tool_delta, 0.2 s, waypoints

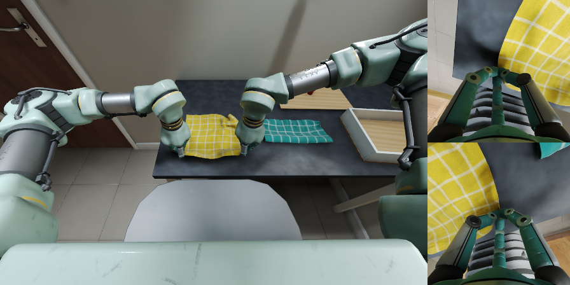R 118 478 314, 3 100 2, 58 0 -81, 1, tips 0 -4 147, 7 3 148, -10 8 148. L -123 478 305, -3 100 3, 61 0 79, 0, tips 0 4 147, 6 -4 148, -7 -8 148. Base. Camera 1279, 0 81 58, 100 0 0

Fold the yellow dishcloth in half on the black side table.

R504495468500500500508t500514491i480489486m521486486 L504504468500500500511t500484490i481511486m519515487 B500500500
